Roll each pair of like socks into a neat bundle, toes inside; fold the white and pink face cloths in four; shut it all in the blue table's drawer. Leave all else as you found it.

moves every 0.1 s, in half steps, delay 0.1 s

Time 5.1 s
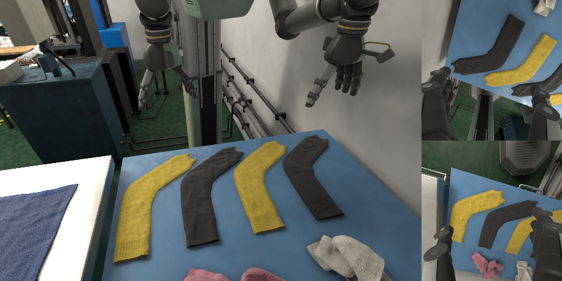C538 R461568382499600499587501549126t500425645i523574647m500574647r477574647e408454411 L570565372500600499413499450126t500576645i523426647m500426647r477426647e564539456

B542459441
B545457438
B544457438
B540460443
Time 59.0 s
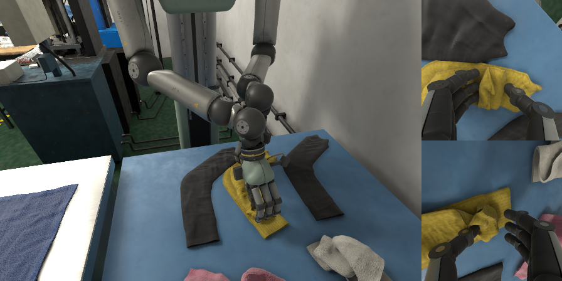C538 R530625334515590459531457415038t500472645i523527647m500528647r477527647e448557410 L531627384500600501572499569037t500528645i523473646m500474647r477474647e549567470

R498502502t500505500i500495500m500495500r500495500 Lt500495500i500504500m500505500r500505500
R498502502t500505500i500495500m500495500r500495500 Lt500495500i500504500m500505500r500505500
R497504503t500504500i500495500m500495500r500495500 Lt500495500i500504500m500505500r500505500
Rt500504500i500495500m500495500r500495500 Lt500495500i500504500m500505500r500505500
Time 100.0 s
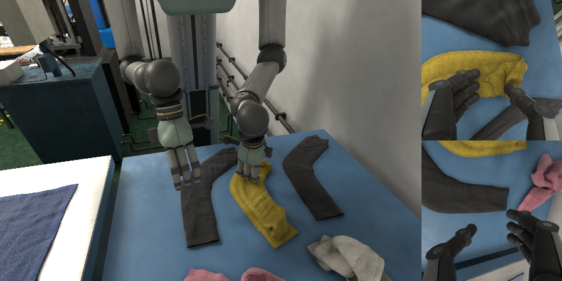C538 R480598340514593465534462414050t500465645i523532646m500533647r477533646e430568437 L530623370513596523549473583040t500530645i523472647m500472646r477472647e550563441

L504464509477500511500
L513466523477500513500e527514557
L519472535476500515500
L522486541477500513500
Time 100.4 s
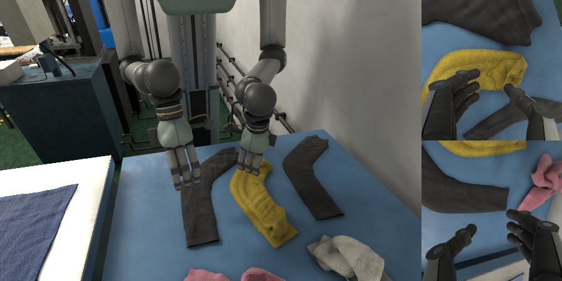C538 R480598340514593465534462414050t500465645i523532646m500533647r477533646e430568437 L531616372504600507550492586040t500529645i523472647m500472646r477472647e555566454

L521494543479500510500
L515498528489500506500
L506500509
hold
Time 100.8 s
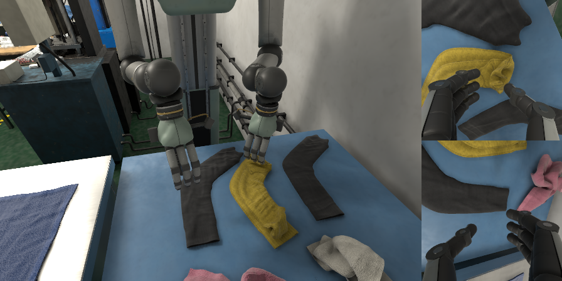C538 R481598340514593465534462414050t500465645i523532646m500533647r477533646e430568437 L535615379497600495550506586040t500530645i523472647m500472646r477472647e554568466

hold
hold
hold
hold
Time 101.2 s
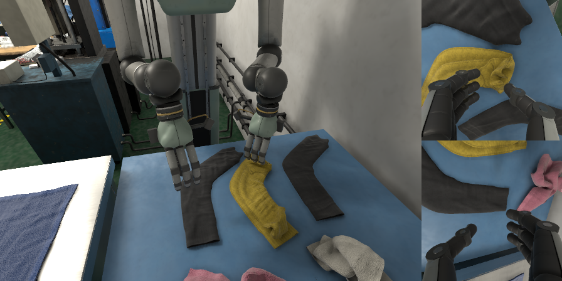C538 R481598340514593465534462414050t500465645i523532646m500533647r477533646e430568437 L535615378497600495550506586040t500530645i523472647m500472646r477472647e554568466

L499498504
L499498504
hold
hold
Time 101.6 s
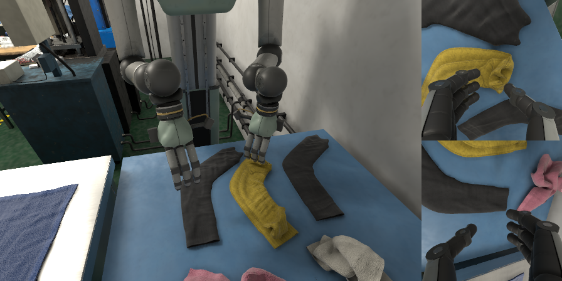C538 R481598340514593465534462414050t500465645i523532646m500533647r477533646e430568437 L535615379497600495550505586040t500530645i523472647m500472646r477472647e554568466

hold
L503508507496500499500
L506516511492502500500
L507518514489502502500
L505518513490502500500
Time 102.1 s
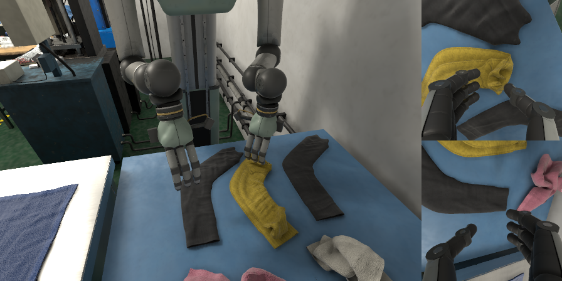C538 R481598340514593465534462414050t500465645i523532646m500533647r477533646e430568437 L536617380497600492551509586040t500530645i523472647m500472646r477472647e551568471

L506518511490502500500
L508520512490502500500
L508520512492502500500
L508520512492502500500
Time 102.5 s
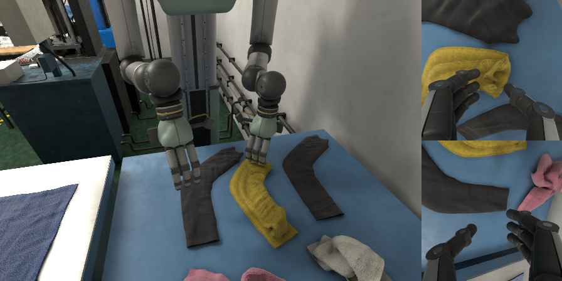C538 R481598340514593465534462414050t500465645i523532646m500533647r477533646e430568437 L537622382496599485552515584040t500530645i523472647m500472646r477472647e543568479

L505522507
L499522504
L498522500
L498522500
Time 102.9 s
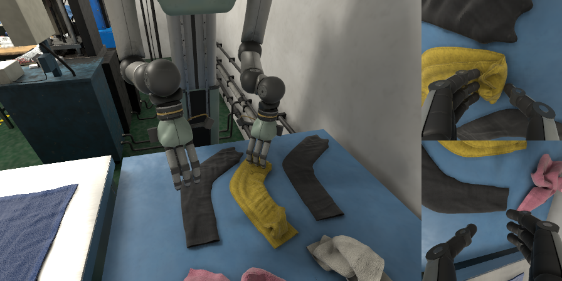C538 R480598340514593465534462414050t500465645i523532646m500533647r477533646e430568437 L538627383496598482553517583040t500530645i523472647m500472646r477472647e536567481

L500514500
hold
Lt500501501
hold
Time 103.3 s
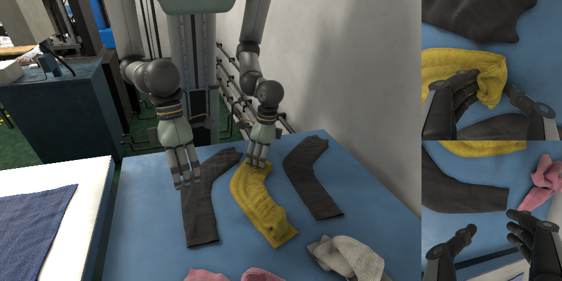C538 R480598340514593465534462414050t500465645i523532646m500533647r477533646e430568437 L538628383496598482553517583039t500529644i523472647m500472646r477472647e536567480

Li500502500m500501500r500502500
Lt500497501i500505500m500505500r500505500
L498506500t500493501i500509500m500508500r500509500
L497506497496502501500t500490501i500511500m500511500r500511500
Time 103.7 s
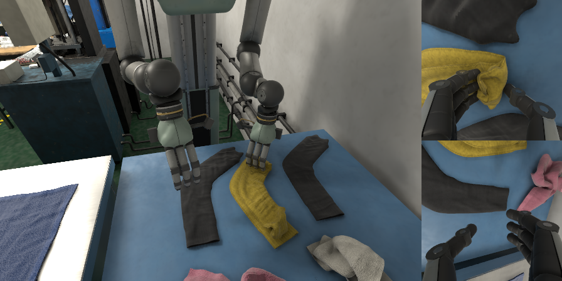C538 R480598340514593465534462414050t500465645i523532646m500533647r477533646e430568437 L538628383496598483553517583037t500528644i523475647m500474646r477475647e536567480

L495506495494500501500t500490501i500512500m500512500r500512500
L495506497494500501500t500490501i500505500m500510500r500505500
L495504497t500496501i500505500m500505500r500506500
L495502497500500500500t500496501i500504500m500504500
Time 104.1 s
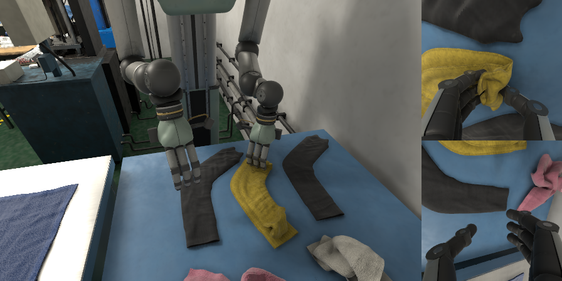C538 R481598340514593465534462414050t500465645i523532646m500533647r477533646e430568437 L537628382496598480553519583014t500517645i523485647m500486647r477485647e533567481

L495502495504500501500t500497499i500502499m500503499r500503499
L495500495510500500500t500487495i500506498m500508498r500507498
L495500495515500497500t500479490i500510496m500512495r500511495
L495498495519500496500t500482492i500508498m500510497r500509497
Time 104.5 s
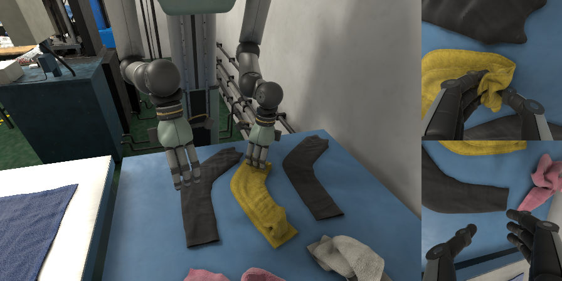C538 R480598340514593465534462414050t500465645i523532646m500533647r477533646e430568437 L536628380496599485553515583006t500513644i523489645m500489646r477490646e539568475

L497496495522500494500t500487494m500509497
L499496496522500494500t500490496i500503500m500508498r500502500
L498496498519500496500t500493497i500501500m500507498r500500501
L498498500511500498500t500495498m500506499r500499501
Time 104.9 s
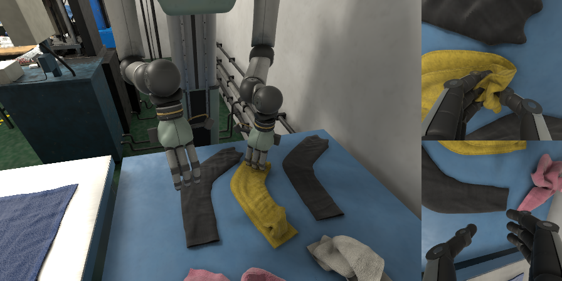C538 R481598340514593465534462414050t500465645i523532646m500533647r477533646e430568437 L536628379500600500553500585005t500511644i523493645m500488646r477495644e549568464

Lt500496499i500499500m500505499r500499501
Lt500498499m500504499r500498500
Lt500498500i500499501r500498501
Lt500499500i500499501
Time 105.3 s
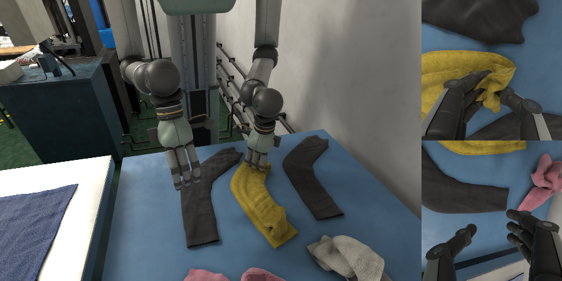C538 R481598340514593465534462414050t500465645i523532646m500533647r477533646e430568437 L536628379501600503553497584006t500512644i523491645m500488647r477493645e550568463

Lt500499500m500503500r500498501
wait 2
Lt500499499
hold
L498494498506498499500
L495486493517496497500t500499500
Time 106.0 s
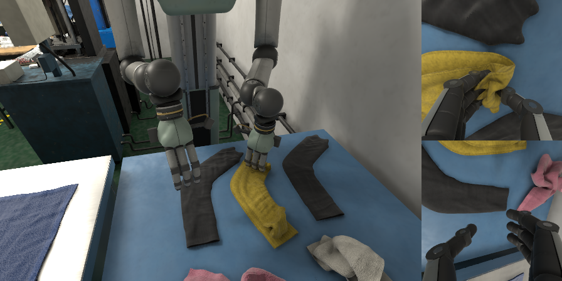C538 R481598340514593465534462414050t500465645i523532646m500533647r477533646e430568437 L536627379501600505553495585007t500514645i523491646m500489647r477491646e550568462

L493484486524494495500
L492484482526492493500
L489488483524490493500
L489490485524490493500
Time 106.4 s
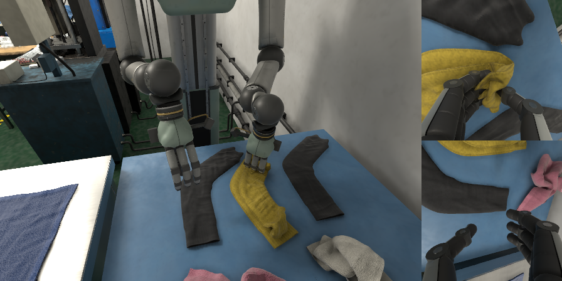C538 R481598340514593465534462414050t500465645i523532646m500533647r477533646e430568437 L534624376505597523547478585007t500514645i523491646m500489647r477491646e552565447

L491492486524492493500
L491496484524492493500
L492500482524490493500e460480449
L492502482524490493500e452480455
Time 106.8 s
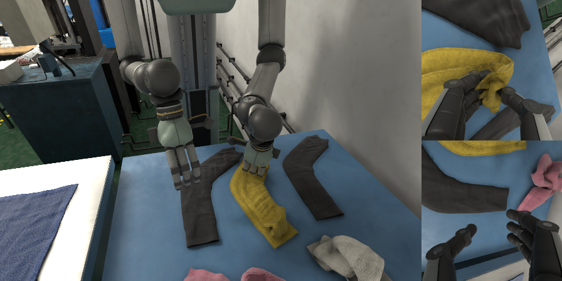C538 R481598340514593465534462414050t500465645i523532646m500533647r477533646e430568437 L532624372508591541540459582008t500514645i523491646m500489647r477491646e546560434

L491508486522490492500e460472449
L491512486521492490500
L492510490516494491500
hold
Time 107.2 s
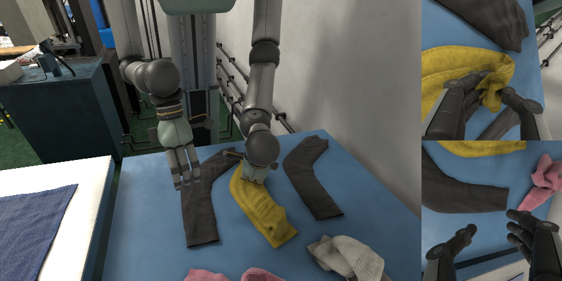C538 R480598340514593465534462414050t500465645i523532646m500533647r477533646e430568437 L530626369511582556532444577008t500514645i523491646m500489647r477491646e539553422

hold
hold
hold
hold
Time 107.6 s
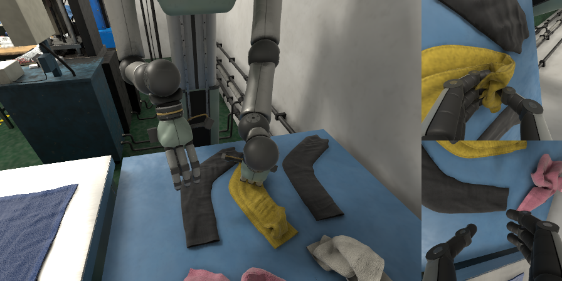C538 R480598340514593465534462414050t500465645i523532646m500533647r477533646e430568437 L530626369511582556531444577008t500514645i523491646m500489647r477491646e539553422

L502500500
hold
hold
hold
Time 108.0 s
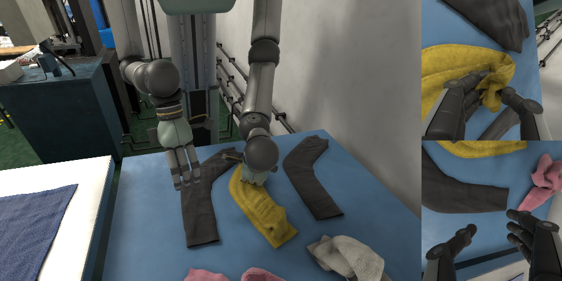C538 R480598340514593465534462414050t500465645i523532646m500533647r477533646e430568437 L530626369511582556531444577008t500514645i523491646m500489647r477491646e539553422

hold
hold
L498500498485500503500i500499500
L497500495472500506500t500501500i500497501m500499500r500497501
L498498498468500505500t500509500i500489501m500490500r500489501
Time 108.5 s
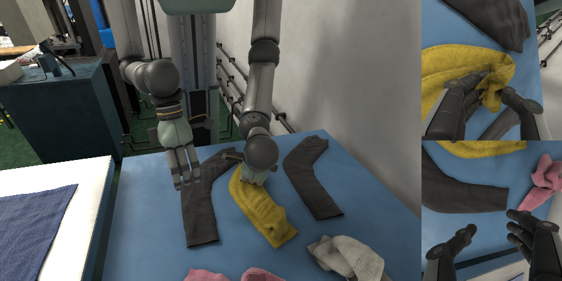C538 R480598340514593465534462414050t500465645i523532646m500533647r477533646e430568437 L530626368509586550532450580008t500514645i523490646m500489647r477491646e540557428

L498496498470500506500t500515499i500484500m500485499r500484500
L498498498474500505500t500516499i500484499m500485499r500484499
L497500495479500504500i500488499m500488499r500487499
L495500493477500503500i500493500r500492500
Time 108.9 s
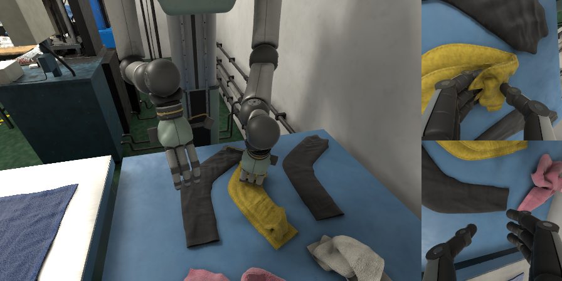C538 R481598340514593465534462414050t500465645i523532646m500533647r477533646e430568437 L529626367506595531534469589034t500527645i523475646m500476647r477476646e542562438

L495498493474500505500t500503500
L497498493479500504500
L497500493485500503500
L496500491487500503500
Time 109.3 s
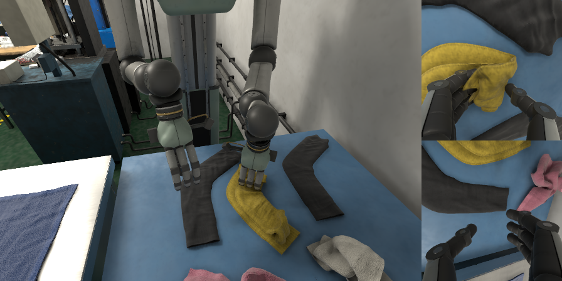C538 R481598340514593465534462414050t500465645i523532646m500533647r477533646e430568437 L529626364503599515534485593043t500531645i523471647m500471646r477470647e543564444

L496500491485500503500
L497498495487500501500
L498496500494500501500
L498484500
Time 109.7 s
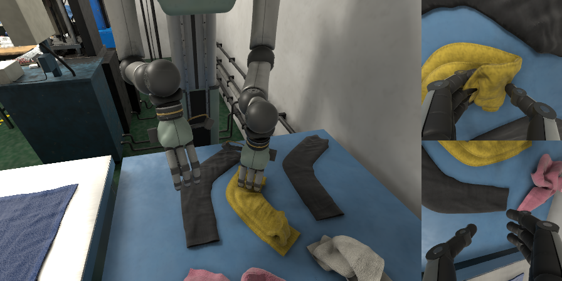C538 R481598340514593465534462414050t500465645i523532646m500533647r477533646e430568437 L528626363501600506535493594043t500531645i523471647m500471646r477470647e542565447

L500470500498500500500
L503462507496500501500
L505462515493500503500
L507468524485500503500
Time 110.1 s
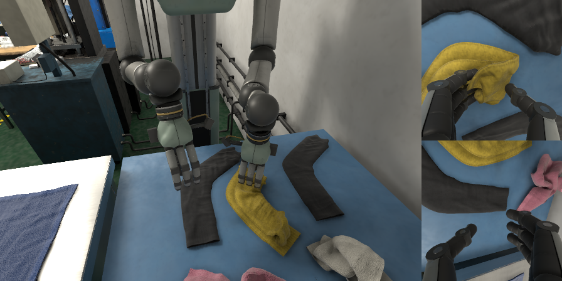C538 R480598340514593465534462414050t500465645i523532646m500533647r477533646e430568437 L528620363501600504535496594043t500531645i523471647m500471646r477470647e544566450

L508474528477500503500
L508486528474500505500
L509494524476500505500
L505498515485500503500
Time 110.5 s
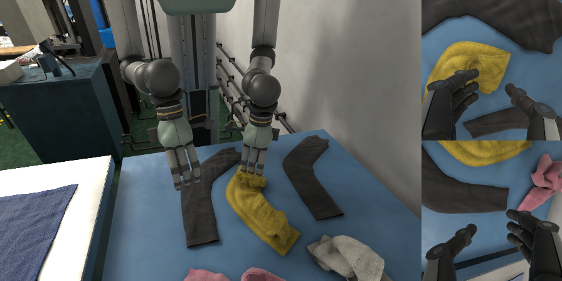C538 R481598340514593465534462414050t500465645i523532646m500533647r477533646e430568437 L530616368497599488534513593043t500531645i523471647m500471646r477470647e546568465

L501500506494500501500
hold
hold
hold
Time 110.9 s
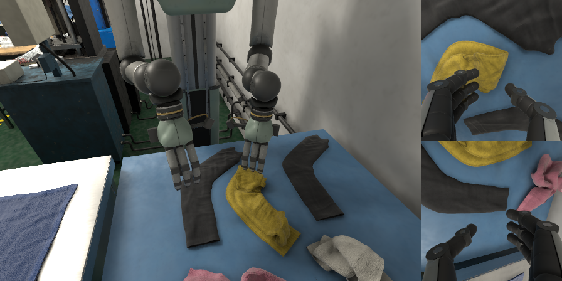C538 R481598340514593465534462414050t500465645i523532646m500533647r477533646e430568437 L530616369497598483534517592043t500531645i523471647m500471646r477470647e545568467

hold
hold
L495504495504500499500
L493510486511500498500
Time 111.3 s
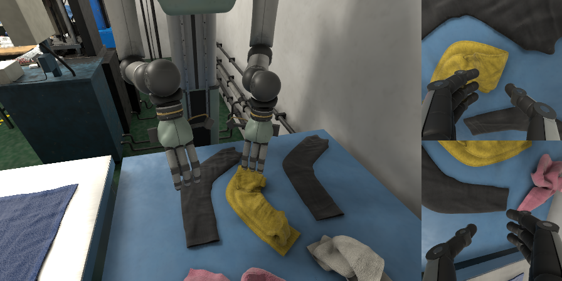C538 R481598340514593465534462414050t500465645i523532646m500533647r477533646e430568437 L530616369497599483534517592043t500531645i523471647m500471646r477470647e545568466

L490512481513502497500
L489512483513502497500
L491512486511500498500
L491512486511500498500
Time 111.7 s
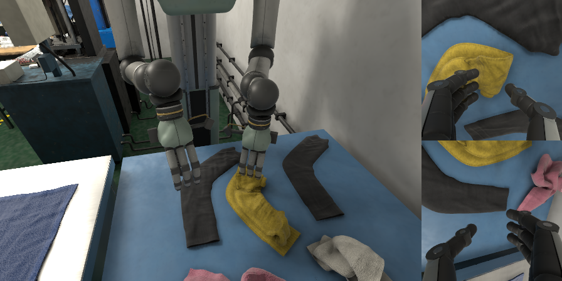C538 R481598340514593465534462414050t500465645i523532646m500533647r477533646e430568437 L528619365499600493535507593043t500531645i523471647m500471646r477470647e545567457

L491512486513502499500
L491512484513502499500
L493516486511500498500
L493518492507500497500
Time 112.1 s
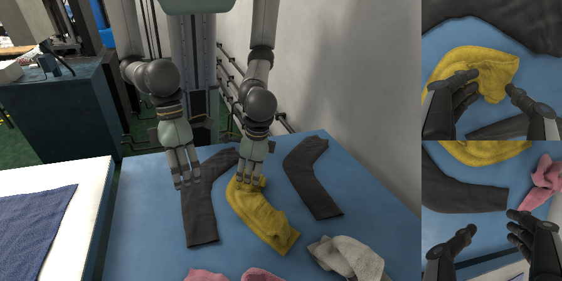C538 R481598340514593465534462414050t500465645i523532646m500533647r477533646e430568437 L526622362500600502536498593043t500531645i523471647m500471646r477470647e542565448

L496524499
L500526500
L502516502
hold
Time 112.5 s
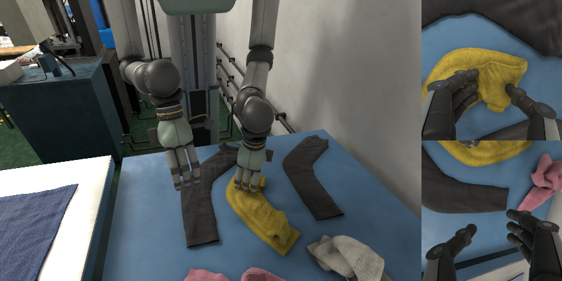C538 R480598340514593465534462414050t500465645i523532646m500533647r477533646e430568437 L525627361501600504536496593043t500531645i523471647m500471646r477470647e541565447

Li500499500
Lm500499501
Lt500499500i500501500m500501501r500502500
L501500504t500495500i500505500m500504500r500505500
Lm500505500
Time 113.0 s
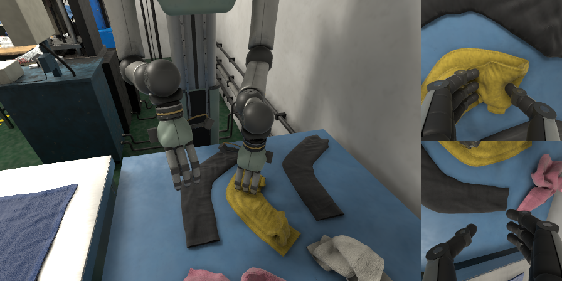C538 R480598340514593465534462414050t500465645i523532646m500533647r477533646e430568437 L525627361501600504536496593042t500531645i523472646m500472647r477472647e541565447

L503500507m500505500r500505500
L502500509t500495500i500504500m500505500r500505500
L502500509t500495500i500504500m500505500r500505500
L502500509498500502500i500504500m500505500r500505500
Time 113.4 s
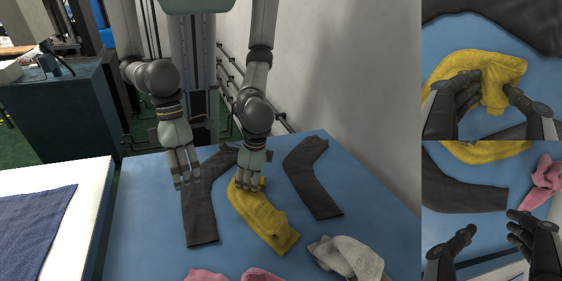C538 R480598340514593465534462414050t500465645i523532646m500533647r477533646e430568437 L526627362501600504536496593031t500526645i523477646m500477647r477477647e541565448

Lt500495500i500504500m500505500r500505500
L503500507i500504500m500505500r500505500
L503498507496500499500t500496500i500504500m500505500r500505500
L502498509494500501500t500496500i500505500m500505500r500505500
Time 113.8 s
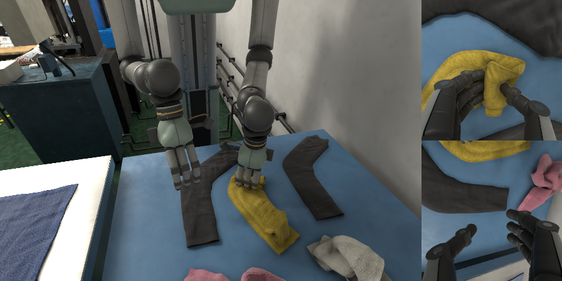C538 R480598340514593465534462414050t500465645i523532646m500533647r477533646e430568437 L526627363500600502536498593022t500522645i523481646m500482647r477482647e541566450

L502498509491500502500t500495500m500505500r500505500
L503498507489500502500i500505500m500505500r500506500
L503500507489500502500t500495500i500505500m500506500r500506500
L503500507487500501500t500495500i500505500
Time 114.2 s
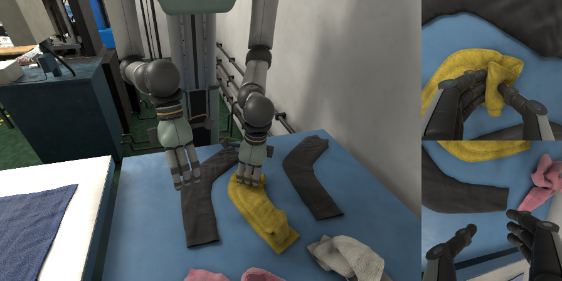C538 R480598340514593465534462414050t500465645i523532646m500533647r477533646e430568437 L527627364499600495536505593014t500518645i523485647m500486647r477488647e542567456

Lt500495500i500505500
L499500504t500495500
Lt500496498i500502499m500504498r500504498
Lt500487494i500507497m500510496r500509496
Lt500480491i500510496m500514495r500513495
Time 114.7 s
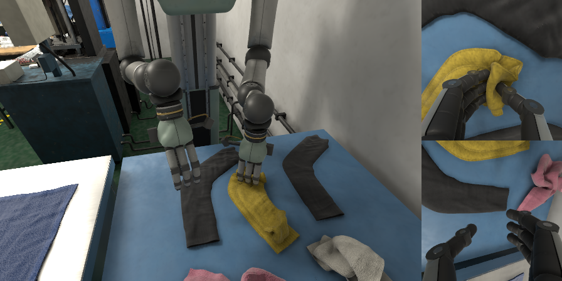C538 R481598340514593465534462414050t500465645i523532646m500533647r477533646e430568437 L527627364499600491536509593010t500515645i523489647m500488647r477490647e542567458

Lr500511496
hold
Lt500485493m500512496r500506498
Lt500487494i500505498m500512496r500505498
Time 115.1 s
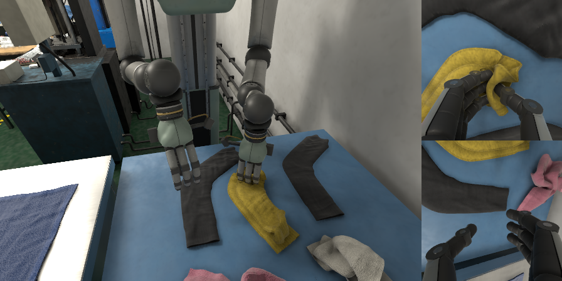C538 R481598340514593465534462414050t500465645i523532646m500533647r477533646e430568437 L527627364499600491536509593006t500512644i523493645m500488648r477495646e542567458

Lt500488495i500504498m500511496
Lt500490496i500503499m500510496r500504498
Lt500491496
L500500502502500500500t500492497i500502500m500508497r500502499
L500502500506500499500t500501499i500493501m500499499r500492501
L500504498511500498500t500514500i500483501m500486499r500484501
L498504498511500498500t500520501i500480501m500485499r500479501
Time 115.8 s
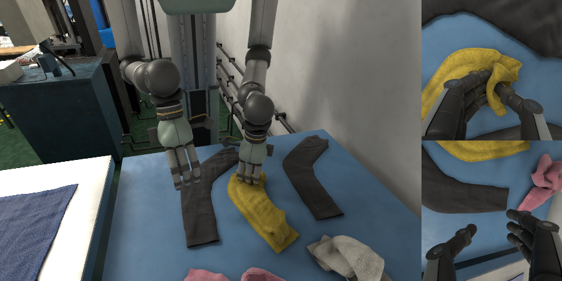C538 R481598340514593465534462414050t500465645i523532646m500533647r477533646e430568437 L527627364499600496536504593011t500514644i523487646m500485647r477489646e542567455

L499502496511500498500t500522501i500480500m500482499r500482500
L499500496509500498500t500519500i500483499m500484499r500486500
L497500495506500499500t500514500i500486499m500486499
L497502495t500507500i500490500
